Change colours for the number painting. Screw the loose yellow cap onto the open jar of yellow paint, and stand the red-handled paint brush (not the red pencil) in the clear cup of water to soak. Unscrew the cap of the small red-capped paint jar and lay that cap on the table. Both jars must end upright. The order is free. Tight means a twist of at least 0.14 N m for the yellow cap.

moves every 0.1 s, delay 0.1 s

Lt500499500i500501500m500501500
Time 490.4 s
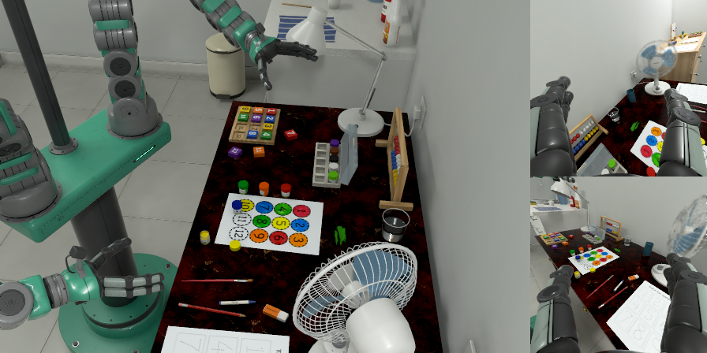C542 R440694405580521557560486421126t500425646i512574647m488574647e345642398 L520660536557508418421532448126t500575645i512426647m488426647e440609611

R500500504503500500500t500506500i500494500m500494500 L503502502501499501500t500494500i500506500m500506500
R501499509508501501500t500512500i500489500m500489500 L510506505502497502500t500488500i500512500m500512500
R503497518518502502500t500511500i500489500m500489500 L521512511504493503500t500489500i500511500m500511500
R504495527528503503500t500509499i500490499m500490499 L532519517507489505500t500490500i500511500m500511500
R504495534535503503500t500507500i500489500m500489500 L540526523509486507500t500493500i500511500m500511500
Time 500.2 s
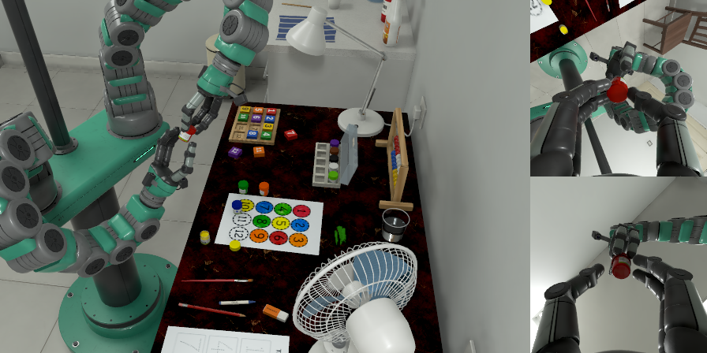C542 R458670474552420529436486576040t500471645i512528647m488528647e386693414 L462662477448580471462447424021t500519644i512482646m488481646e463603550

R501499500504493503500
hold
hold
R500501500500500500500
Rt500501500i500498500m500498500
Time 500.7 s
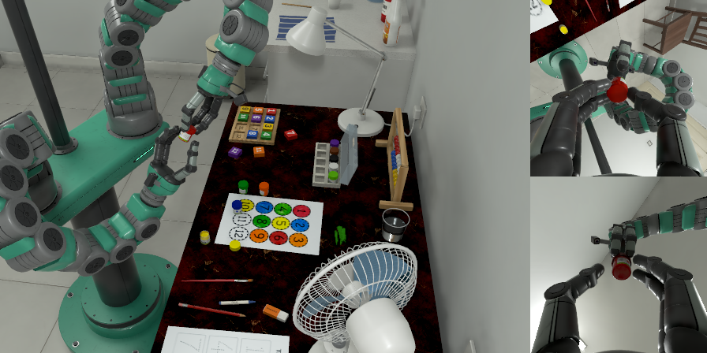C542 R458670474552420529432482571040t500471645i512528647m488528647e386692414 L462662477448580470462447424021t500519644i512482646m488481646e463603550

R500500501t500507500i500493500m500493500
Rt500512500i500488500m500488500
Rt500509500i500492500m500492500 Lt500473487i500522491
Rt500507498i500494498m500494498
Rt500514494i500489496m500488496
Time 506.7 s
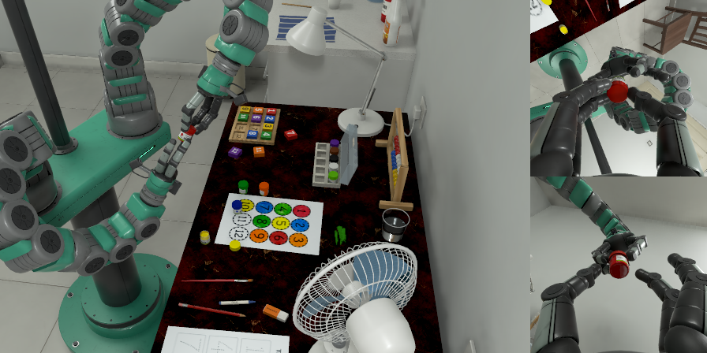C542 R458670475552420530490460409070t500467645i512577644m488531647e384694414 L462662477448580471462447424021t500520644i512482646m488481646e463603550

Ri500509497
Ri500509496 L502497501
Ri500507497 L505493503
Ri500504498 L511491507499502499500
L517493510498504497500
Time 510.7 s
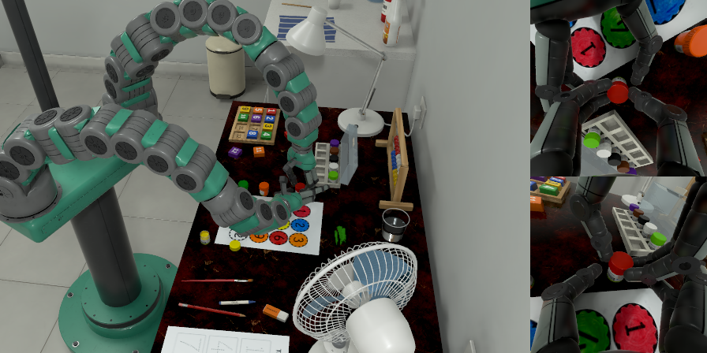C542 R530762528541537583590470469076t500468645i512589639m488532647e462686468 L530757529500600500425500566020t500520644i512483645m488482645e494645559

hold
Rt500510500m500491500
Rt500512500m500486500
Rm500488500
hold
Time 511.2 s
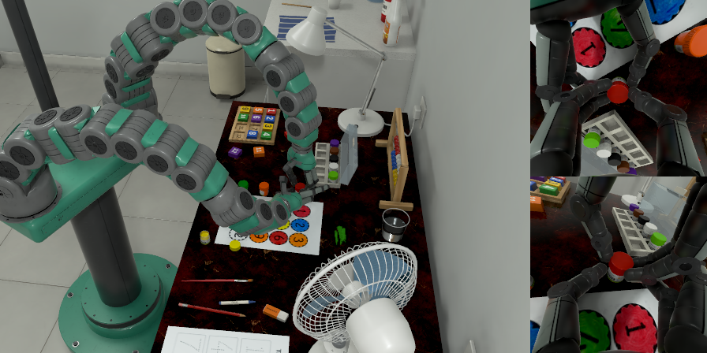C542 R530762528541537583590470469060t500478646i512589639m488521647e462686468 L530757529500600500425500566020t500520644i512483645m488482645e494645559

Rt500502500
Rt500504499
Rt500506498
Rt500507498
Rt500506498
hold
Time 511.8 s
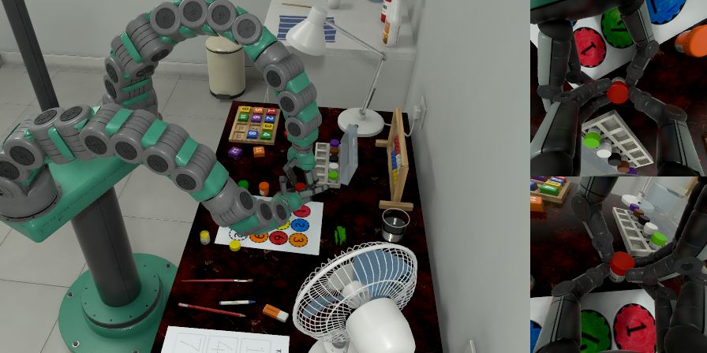C542 R530762528541537583590470469056t500481645i512589639m488518647e462686468 L531757529500600500425500566020t500520644i512483645m488482645e494645559

hold
Rt500503499m500498499 L499503499500479500500
Rt500502499 L499502499500458501500
Rt500501500m500497499 L499502499500447501500e501502498
Rt500499500m500497499 L499502499500446501500
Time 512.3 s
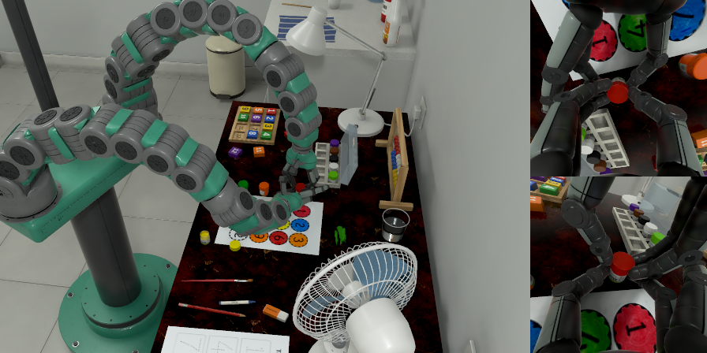C542 R530762528541537583590470469057t500480645i512589639m488518647e462686468 L531757529500600500403500526020t500520644i512483645m488482645e494645559

L499502498500445500500
L500502499500445500500
Rm500500501 L500502499500445500500
Rt500501501 L500503500500445501500
Rm500499500 L500502500500445501500
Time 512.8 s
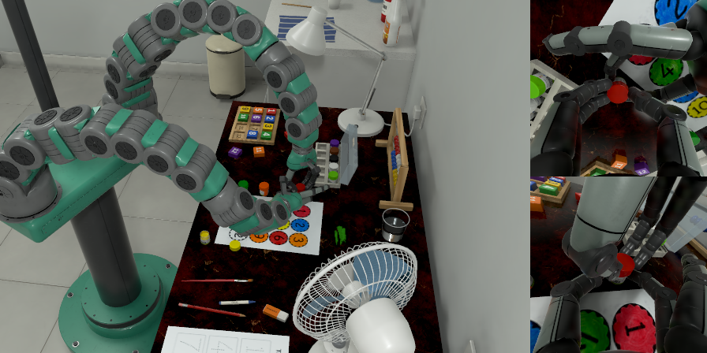C542 R530762528541537583590470469058t500479645i512589639m488519647e462686468 L531757528501600500423500436020t500520644i512483645m488482645e494643556

Rm500498499 L500502500500445501500
Rm500497498 L500502500500445500500e501500497
Rt500500499m500497497 L501502500500445500500
Rm500496497 L500502500500445500500
L501502501500445500500
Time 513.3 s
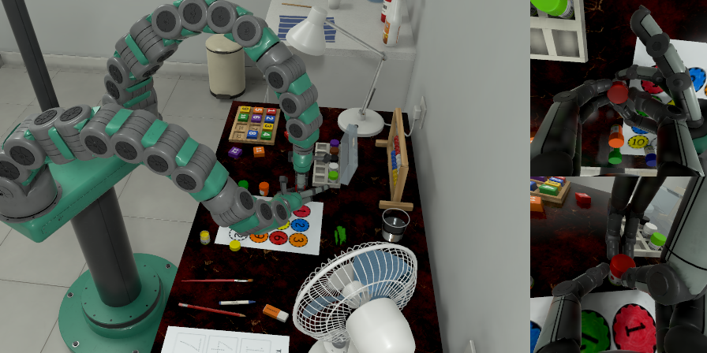C542 R530762528541537583590470469058t500480646i512589639m488518646e462686468 L531757528500600500498500400020t500520644i512483645m488482645e495642555

L501502501500445500500
Rm500496500 L502502501499448500500
Rm500496501 L502500501500466500500
Rm500497501 L501498500500486500500
Rm500498500 L501495499500497500500
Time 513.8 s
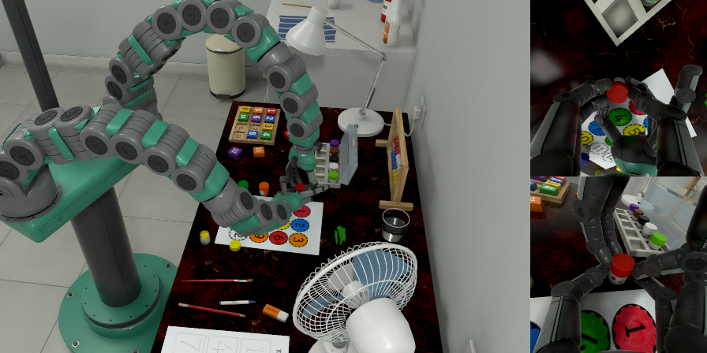C542 R530762528541537583590470469058t500479645i512590639m488519647e462686468 L531757528500600500568500427020t500520644i512483645m488482645e495640552

Rm500499499 L501491500
Rm500498498 L501487500
Rm500497498 L500484499
Rm500496498 L500489499
L500496500
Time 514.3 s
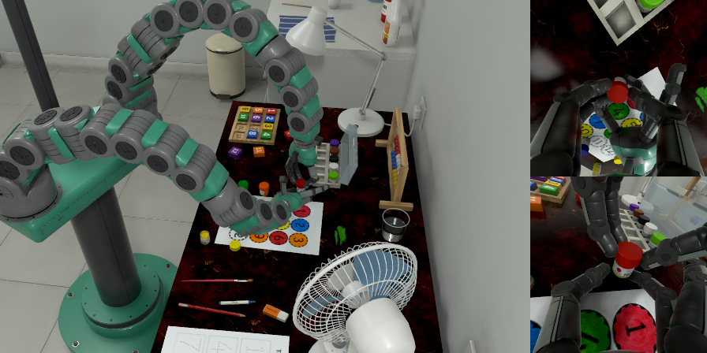C542 R530762528541537583590470469057t500479645i512590639m488517646e462686468 L531751528501600500569499427020t500520644i512483645m488482645e493636553

Rm500500501
Rm500502501
Rm500502501
hold
Rt500488500m500511500
Rm500514500
Rt500491500
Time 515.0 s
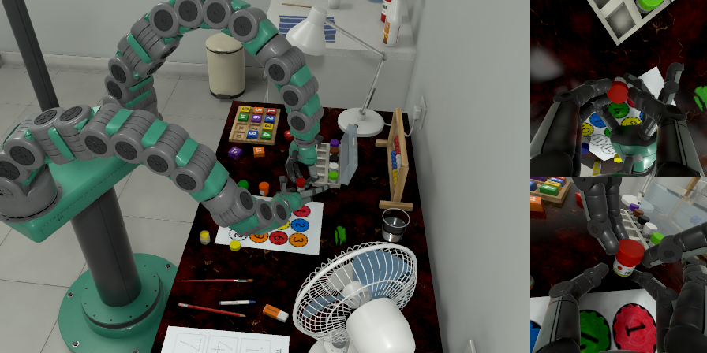C542 R530762528541537583590470469070t500471645i512590639m488525646e462686468 L531751528500600500569500427020t500520644i512483645m488482645e493637553

hold
hold
hold
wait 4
L500505501
L500511502
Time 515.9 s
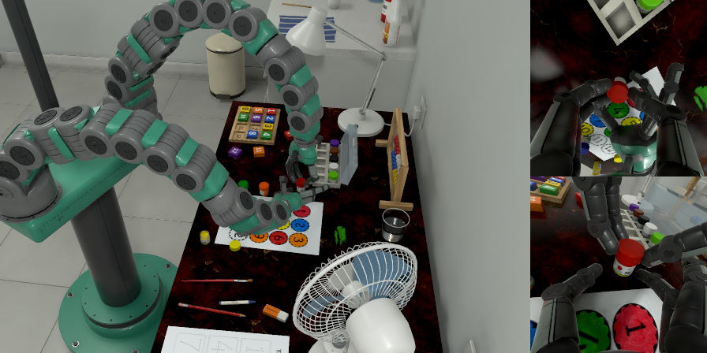C542 R530762528541537583590470469076t500468645i512590639m488531646e462686468 L531751528500600500569500427020t500520644i512483645m488482645e494637553

L500512502
L500510500500503500500
L500506499500521500500
L501503499500541500500
L501500500500552500500e500505509
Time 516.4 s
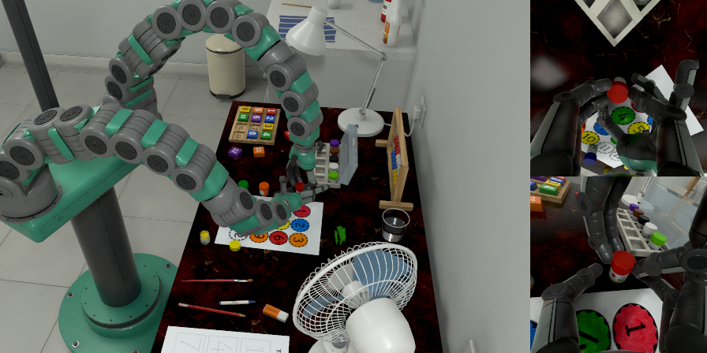C542 R530762528541537583590470469076t500468645i512590639m488531646e462686468 L531756529500600500554500416020t500520644i512483645m488482645e495640552

L500500500500553500500e499505510
L499500499500554500500
L499500500500554500500
L500500500500554500500
L500501500500554500500
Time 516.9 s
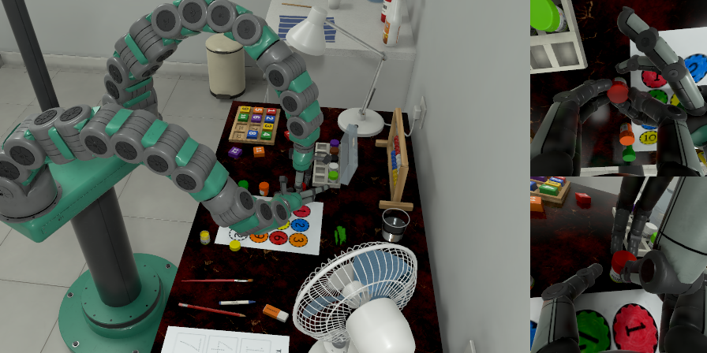C542 R530762528541537583590470469076t500468645i512590639m488531646e462686468 L532756529500600500454500411020t500520644i512483645m488482645e495642556

L499501500500554500500
L499501500500554500500
L499500500500554500500
L499500500500554500500
L499500500500554500500
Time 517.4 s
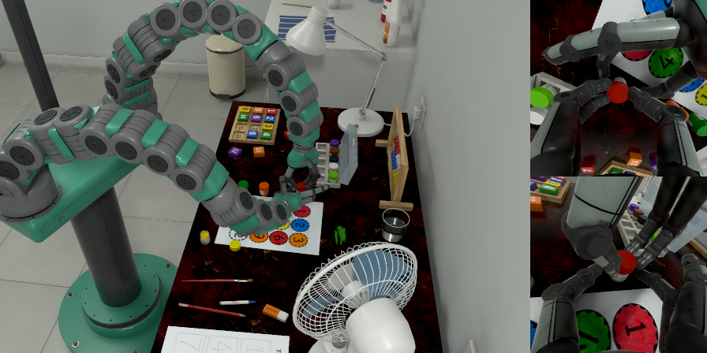C542 R530762528541537583590470469076t500468645i512590639m488531646e462686468 L531756528500600500403500477020t500520644i512483645m488482645e494643557

L500500500500554500500
L500500500500554500500
L500500500500550500500
L500501500500533500500
L500503500
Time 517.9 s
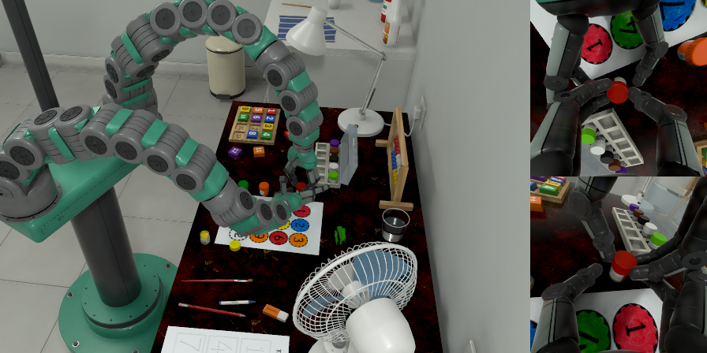C542 R530762528541537583590470469076t500468645i512590639m488531646e462686468 L531756529500600500424500565020t500520644i512483645m488482645e494645559

L500504500e500505501
L500503500e500505501
hold
hold
Rt500509500m500491500
Rt500513500m500487500
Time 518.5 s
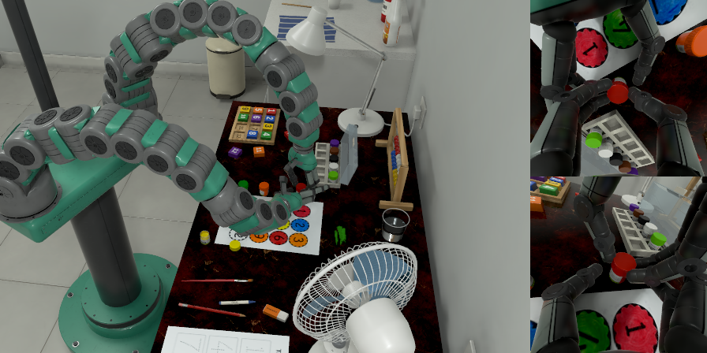C542 R530762528541537583590470469075t500468645i512590639m488531646e462686468 L531757528500600500425500566020t500520644i512483645m488482645e494646559

Rm500486500
hold
hold
Rm500494500
Rt500502500m500492499
Rm500489498
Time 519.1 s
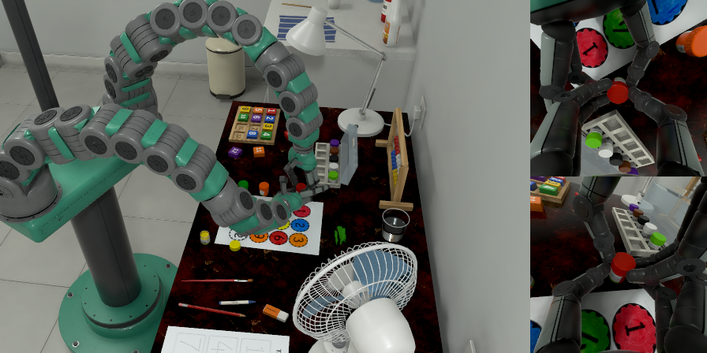C542 R530761528541537583590470469056t500481646i512590639m488518648e462686468 L531757528500600500425500566020t500520644i512483645m488482645e494646559

Rt500503499m500488497
Rm500487496
Rt500504498m500487494
Rm500488494
Rm500489494 L501502500500496500500
L501502500500479500500
L501502500500459500500
L501502500500448500500
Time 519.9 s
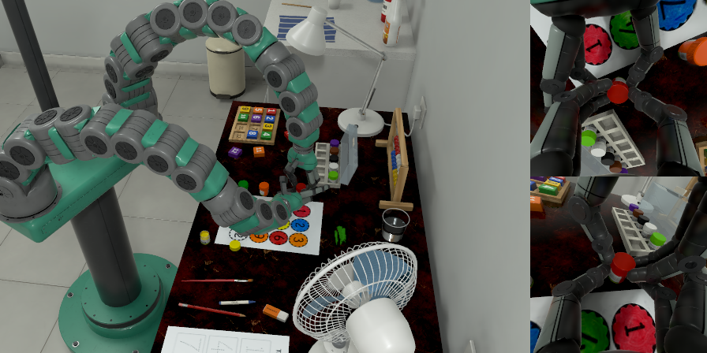C542 R530762528541537583590469469056t500481645i512590639m488517646e462686468 L531757528500600500410500544020t500520644i512483645m488482645e494645559

L501502500500445500500
L501502500500445500500
L501502500500445500500
L500502500500445500500e501501499
L500502501500445501500
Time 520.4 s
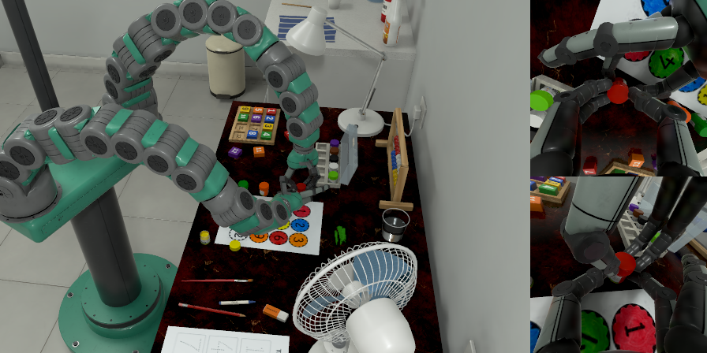C542 R530762528541537583590470469056t500481645i512590639m488517646e462686468 L531757528500600500412500452020t500520644i512483645m488482645e494644557

L500502500500445500500
L501502501500445500500
L500502500500445500500
L500502501500445500500
L500502501500445500500
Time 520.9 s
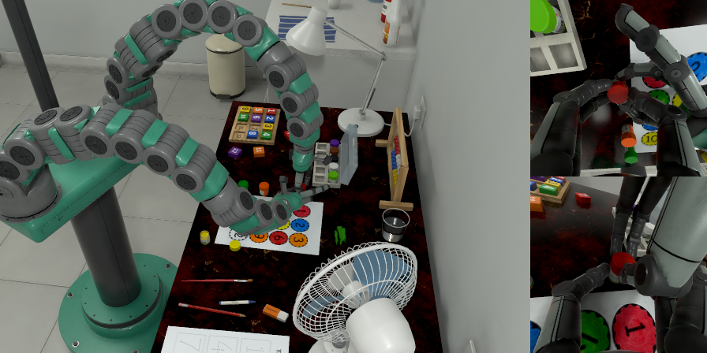C542 R530762528541537583590470469056t500481645i512590639m488517646e462686468 L531757529500600500488500401020t500520644i512483645m488482645e495642555

L500502501500444500500
L501502501500444500500e501499498
L501502500500448500500
L501502500499466500500
L501502500
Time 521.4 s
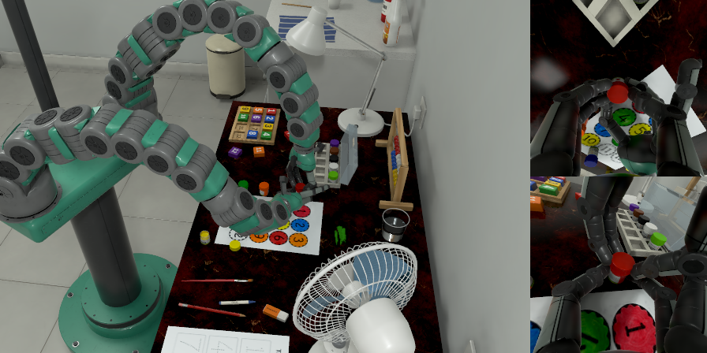C542 R530762528541537583590470470056t500480645i512590639m488517646e462686468 L531757529500600500567500426020t500520644i512483645m488482645e495641553

hold
L501502500500499500500
L501501500
L501500500
L501498500
L501495500
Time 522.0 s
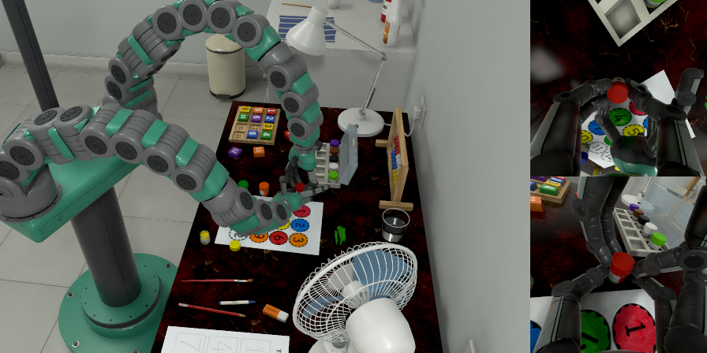C542 R530762528541537583590470469056t500480645i512590639m488516646e462686468 L531757529499600500568500427020t500520644i512483645m488482645e495641553

L501491500
L501487500
L500485500t500471486i500520492m500524490
L500489500
hold
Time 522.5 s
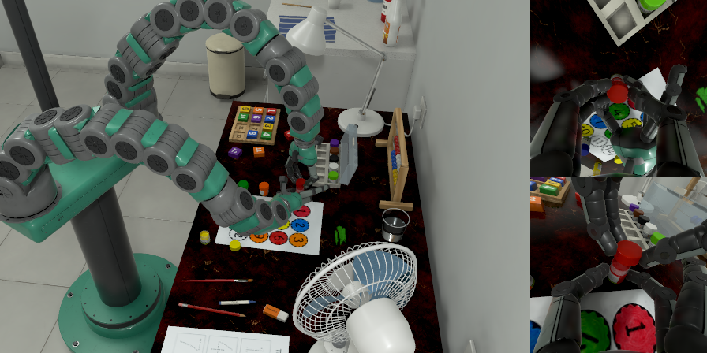C542 R530762528541537583590470469056t500480645i512590639m488516645e462686468 L531751529500600500569500427020t500520644i512483646m488481646e493637554

hold
hold
Rt500482500m500513500
Rt500481499m500512499
Rt500481498m500512499
Rt500494499m500512500
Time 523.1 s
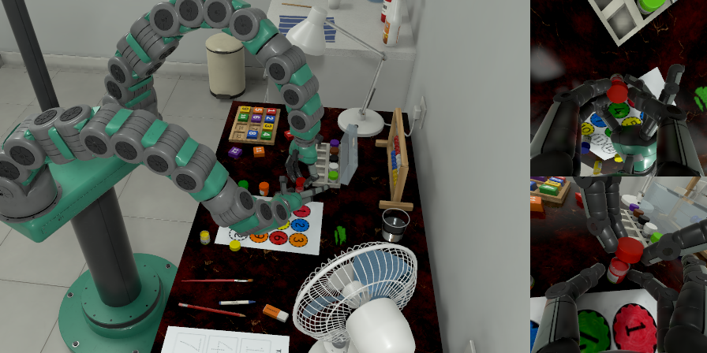C542 R530761528541537583590470469075t500465645i512590639m488525645e462686468 L531751529500600500569500427021t500520644i512483646m488481646e494637554

Rt500500501m500506501
Rt500505502m500503502
Rm500499501
hold
hold
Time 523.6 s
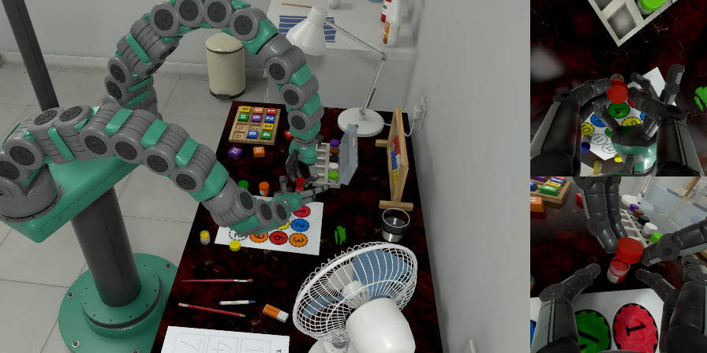C542 R530762528541537583590470469077t500467646i512590639m488531646e462686468 L531751529500600500569500427021t500520644i512483646m488481646e494637554

Rt500501501
Rt500502501
Rt500502501
L500500501
R499499497 L497500505
R497497494 L494500512
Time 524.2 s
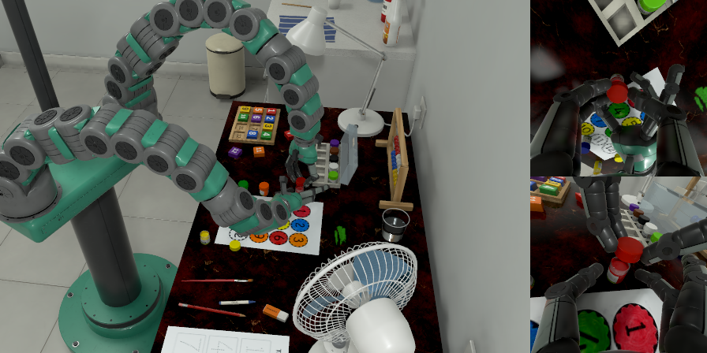C542 R530762528541537583590470469074t500469647i512590639m488531646e462686468 L531751529500600500569500427021t500520644i512483646m488481646e494637554

R494493488 L490500522
R491488482 L486500531e493490522
R490483477m500500501 L484503534e492490520
R489480475 L486508532e494494514
R491482480 L488518524e499504506
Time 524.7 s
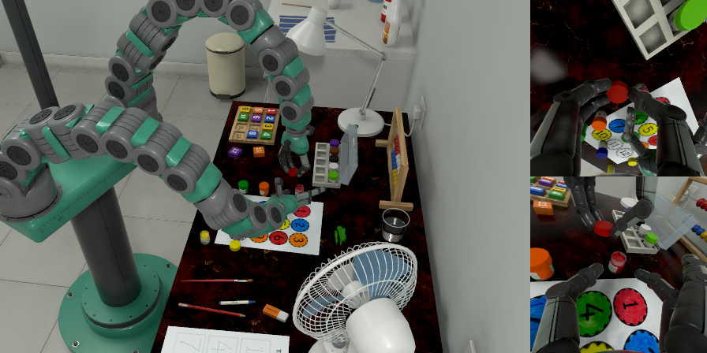C542 R525755519541537583590469469074t500469647i512590639m488531647e458679460 L524752544500600500569500427020t500520644i512483646m488481646e490633564

R493488486 L493523515e504511499
R496495494 L496523508e506513494
L498519504e505512492
L499512502e503508493
L499507501e501504495
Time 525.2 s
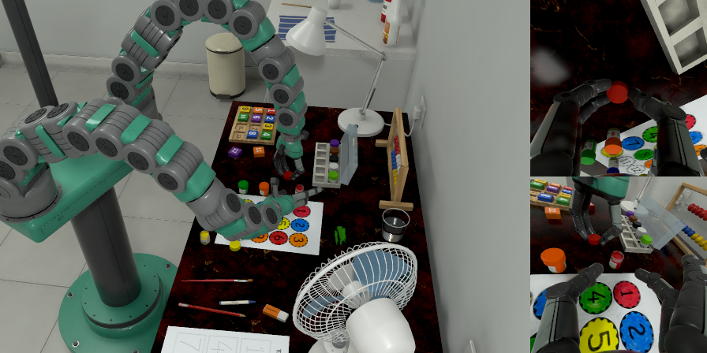C542 R523752515541537583590470469074t500469647i512590639m488531647e456676457 L522762548500600500569500427020t500520644i512483646m488481646e493638561

hold
hold
hold
Lt500485494i500511496m500513495
Lt500499500i500501500m500501500
Lt500501500i500499500m500499500
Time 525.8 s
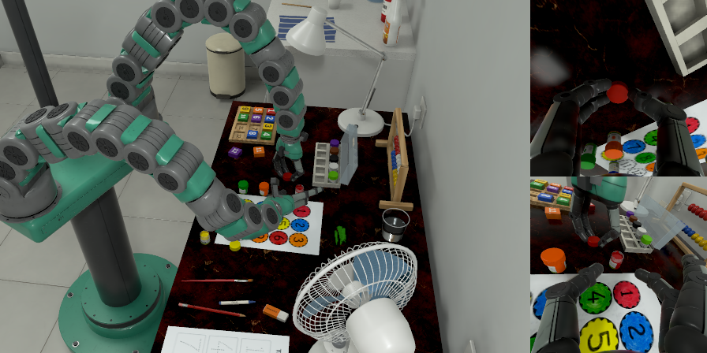C542 R524752515541537583590470469074t500469647i512590639m488531647e456676457 L522763548500600500569500427022t500521645i512482646m488481646e493639561

Lt500501500i500499500m500499500
Lt500501500i500498500m500498500
Lt500502500i500498500m500498500
Lt500505500i500492500m500494500
Lt500506500i500492500
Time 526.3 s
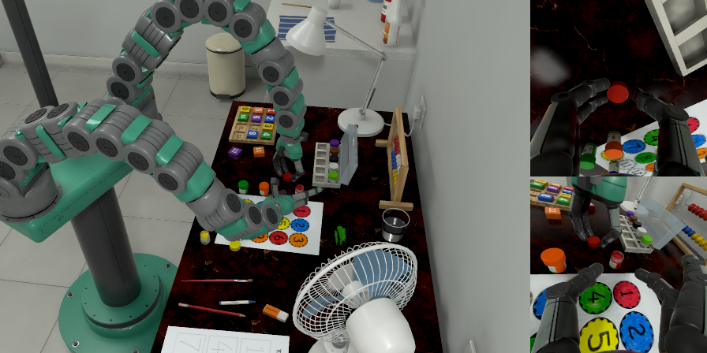C542 R524752515541537583590470469074t500469647i512590639m488531647e456676457 L522763548500600500569500427030t500525645i512478646m488477646e493639561

Lt500503500
Li500498500
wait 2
L500499500
L500496500
L500490500
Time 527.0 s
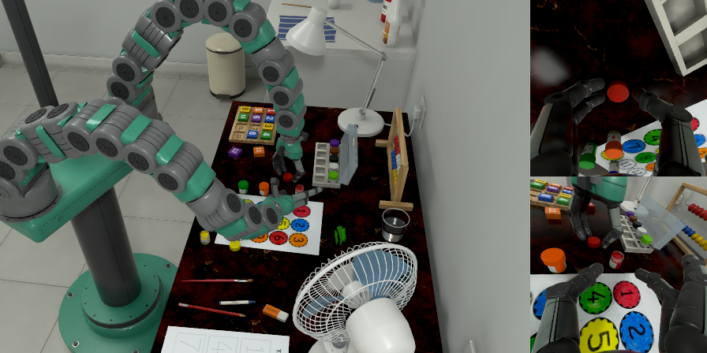C542 R524752515541537583590470469074t500469647i512590639m488531647e456676457 L522763548500600500569500427038t500528645i512473646m488473646e493639561

L500483500
L500483500
hold
L500498500
hold
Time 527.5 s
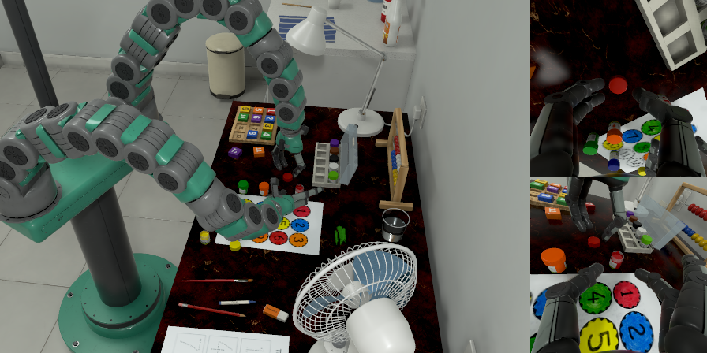C542 R524752515541537583590470469074t500469647i512590639m488531647e456676457 L522757548500600500569500427038t500528645i512473646m488473646e490634562

hold
R499494497 L500495500t500503500i500497500m500497500
R498487494 L500489500
R494477489500500501500 L500479499500501500500
R490470485 L498472496500503500500
R481471479500501501500 L493472487500508500500
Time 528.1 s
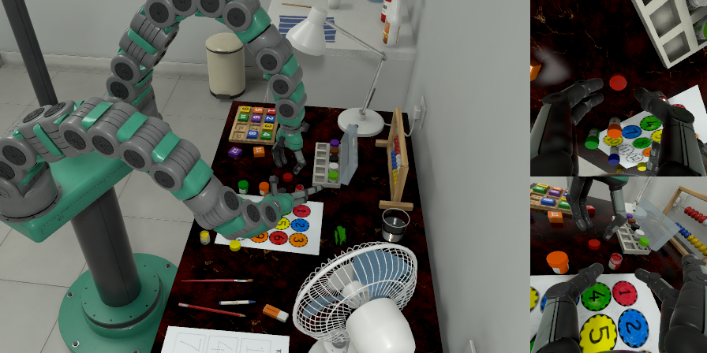C542 R522745512541538583590470469074t500469647i512590639m488531647e452668454 L523750548500600500568500427043t500531645i512470646m488470646e487629562

R471479474501503501500 L487477477500514500500
R461489471501504500500e469478474 L482485465500523500500
R455496468500504500500e465482471 L477491456500529500500
R450501467499503501500 L474496450500532501500
R450500468500503500500 L473497450500532501500
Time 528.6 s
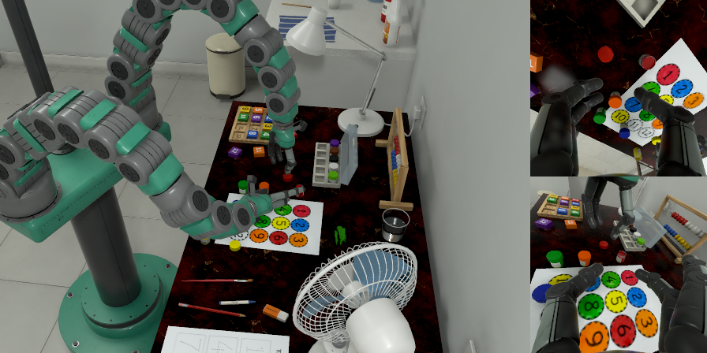C542 R506738500546537581588470463074t500469647i512590639m488531647e439659444 L515742535501600500543500410044t500531645i512470646m488470646e479623555

R450501468500503500500 L473497449500532501500e486500471
R450501468500504501500 L473496450500533500500e485500472
R450500467500504501500 L473496450500533500500
R449501468500503501500 L473496450499532500500
R450502467500503500500 L473496449499532501500
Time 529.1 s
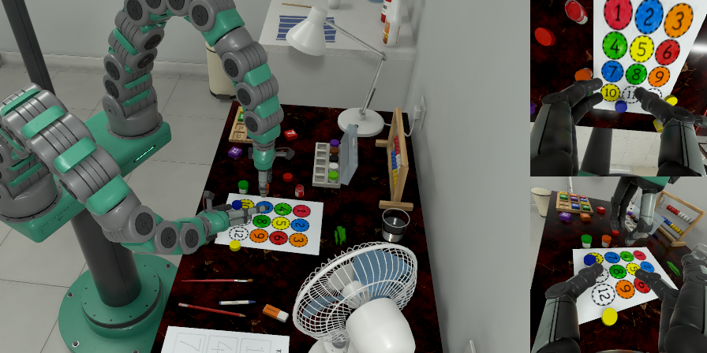C542 R479738482554537576584470455074t500469647i512590639m488531647e411655423 L500740507500600501481501402044t500531645i512470646m488470646e469623535

R450502468500503500500e454496472 L474496449499533500500
R449501467500504501500 L474496449499533500500
R450501467500504501500 L475498452500531500500
R452501469500503500500 L478505460500526500500
R456501472500503500500 L484513469499520500500
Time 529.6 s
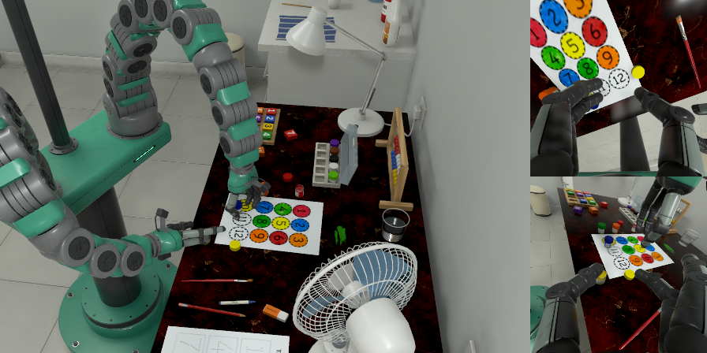C542 R453738466560537571580470448074t500469647i512590639m488531647e384654410 L486738481500600501431501427044t500531645i512470646m488470646e461626518

R466501478e471496488 L491523482499511500500
R478501485500501501500e484497493 L496529492499505500500
R489502493e494498497 L499526499
R496501497 L500517500
L501507500
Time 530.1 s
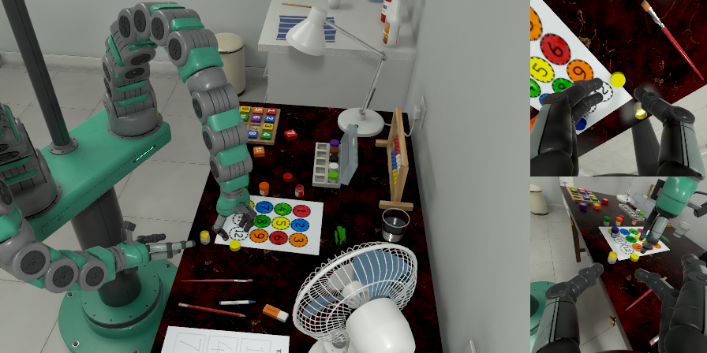C542 R441738458562537569578470446074t500469647i512590639m488531647e375653406 L483750475500600500421500438044t500531645i512470646m488470646e462634512

L500502500500500500500
hold
hold
hold
L500503501500500499500
L499508501501500498500
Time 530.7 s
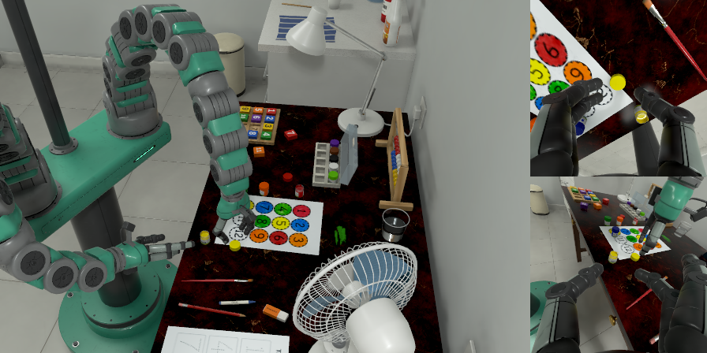C542 R441738457562538569579470446074t500469647i512590639m488531647e375653406 L483751475500600500421500438044t500531645i512470646m488470646e462634511

L497514502502500498500
L496518502502500498500
L497519502
L498517501501500499500
L499514501
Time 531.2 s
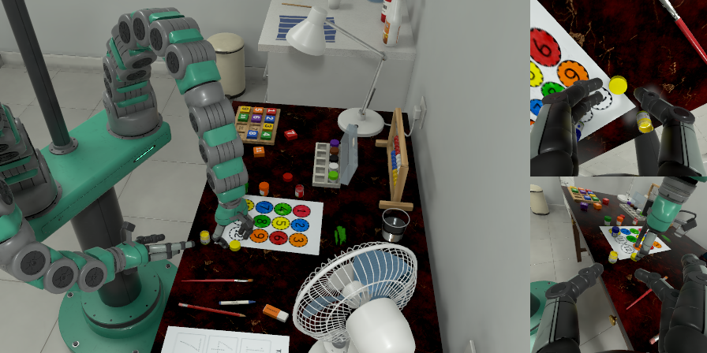C542 R441738457562538569579470446074t500469647i512590639m488531647e375653406 L482759475503600502421504438044t500531645i512470646m488470646e461639507

L499510501
L500506501
L500503500
hold
hold
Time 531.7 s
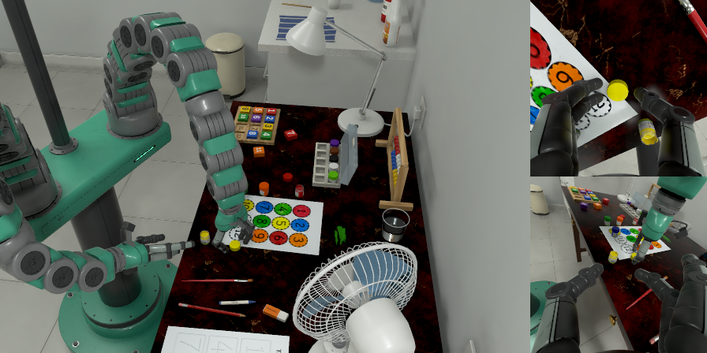C542 R441738457562538569579470446074t500469647i512590639m488531647e375653406 L482763476503600503421505439044t500531645i512470646m488470646e461641505

hold
L500501500
L500502500
L500502500
hold
Lt500501501
hold
Lt500499501i500502500m500502500
L500501500t500493500i500508500m500508500
Lt500497500i500502500m500502500
L500501501t500486496i500509498m500509498
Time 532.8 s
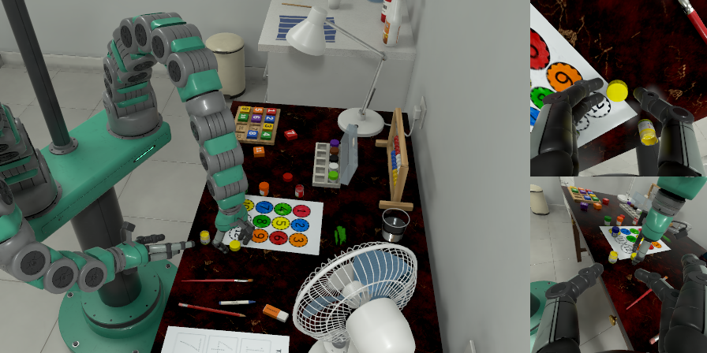C542 R441738457562538569579470446074t500469647i512590639m488531647e375653406 L482763476503600503421504439037t500528646i512474646m488474646e461641506

Lt500475491i500518495m500518495
Lt500469485i500524491m500524491
Lt500475488i500522492m500521492
Lt500474488i500522492m500522492
Lt500475488
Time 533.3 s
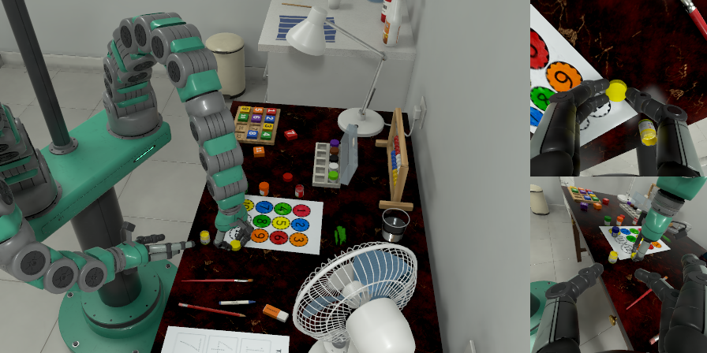C542 R441738457562538569579470446074t500469647i512590639m488531647e375653406 L482763476503600503421504439021t500518643i512480645m488480645e461641505

L500499500
L500497500t500476488
L500493500t500477489i500521492e501496505
L499486500t500478490i500520492m500521492
L497479500i500520493m500520493
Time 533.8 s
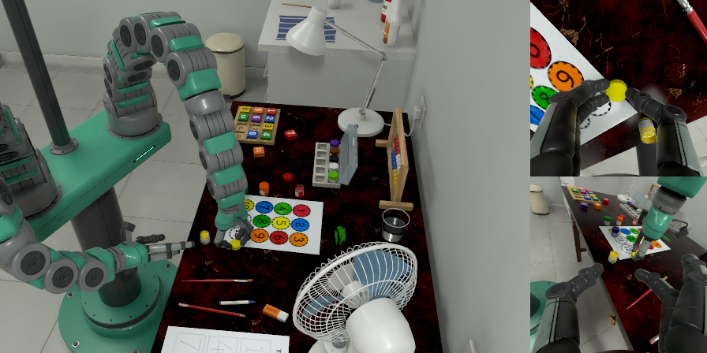C542 R441738457562538569579470446074t500469647i512590639m488531647e375653406 L482761476503600503421504438021t500518643i512480645m488480645e461639507

L494474501500497500500t500479491i500519493m500519493
R500501501 L490473501500493500500
R502503504 L483478502500483500500t500480491i500518493m500518493
R505507508 L478486503500473500500i500517494m500517494
R510513515 L472494504500463501500t500481492
